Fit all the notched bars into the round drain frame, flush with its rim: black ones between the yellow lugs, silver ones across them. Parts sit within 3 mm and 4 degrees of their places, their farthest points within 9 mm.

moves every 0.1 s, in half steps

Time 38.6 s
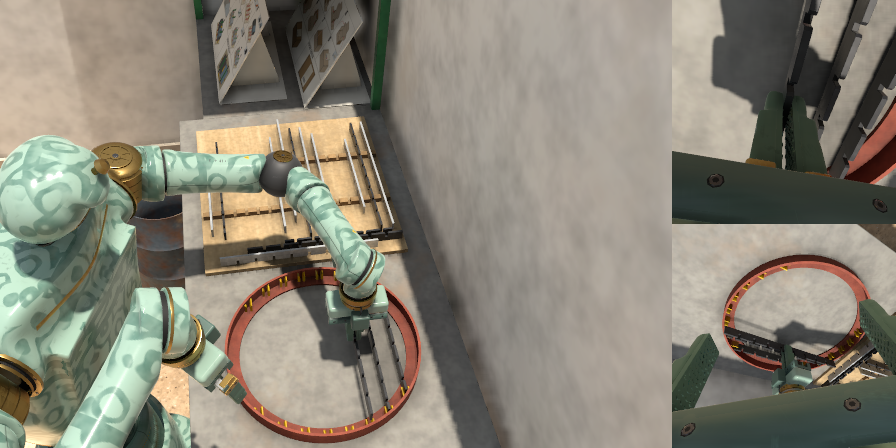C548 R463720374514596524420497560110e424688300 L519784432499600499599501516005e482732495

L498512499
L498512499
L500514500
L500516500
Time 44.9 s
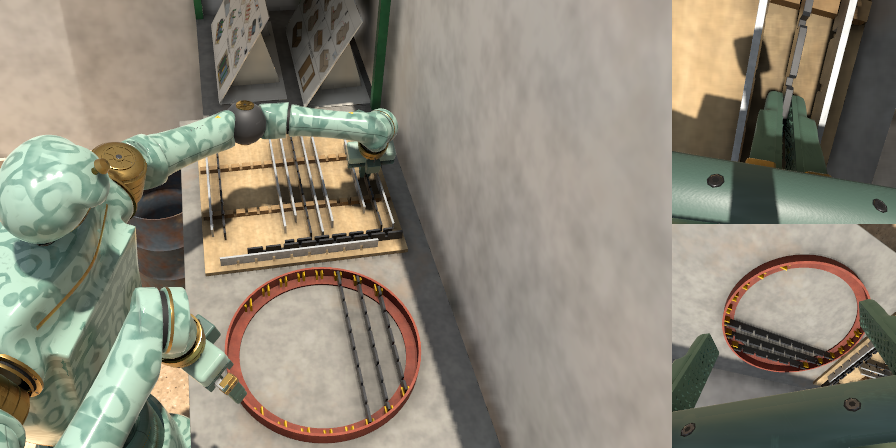C548 R463720374514596524420497560110e424688300 L531789555495594534599499517005e460731534

L500486500
L500472500
L498454499
L497440497
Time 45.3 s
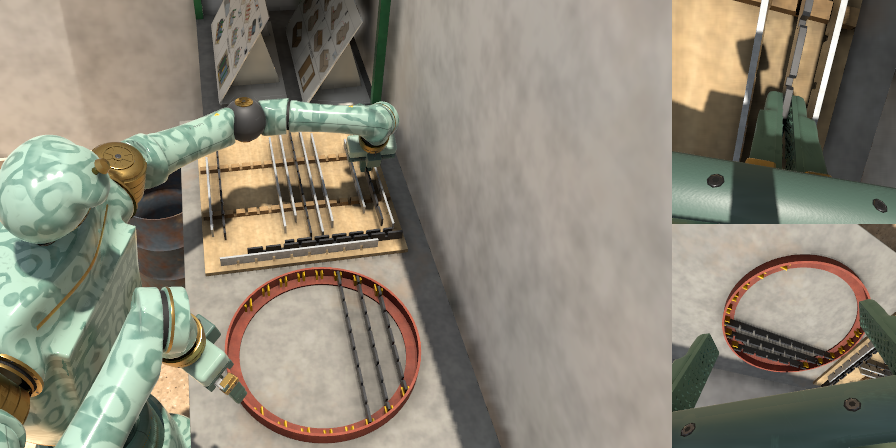C548 R463720374514596524420497560110e424688300 L531783555495594533599500517005e460730534

L497438488
L494446473
L489462447
L486476419
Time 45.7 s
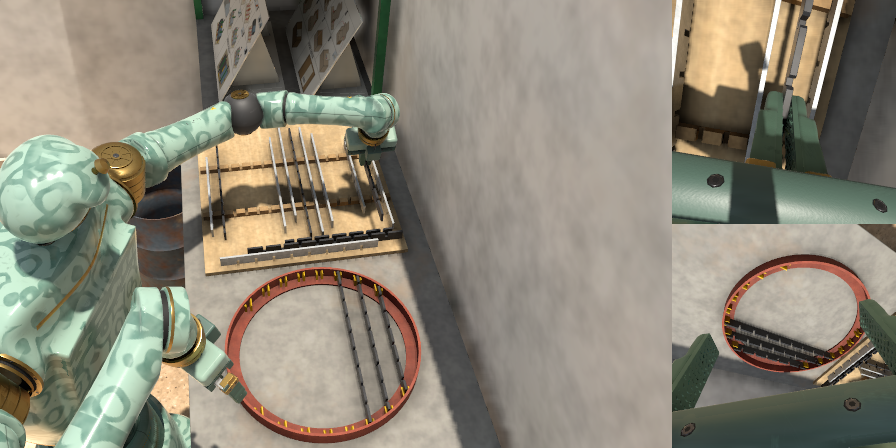C548 R463720374514596524420497560110e424688300 L530774549495594533598499517005e459726536

L483490400
L481496391
L478498387
L479500385
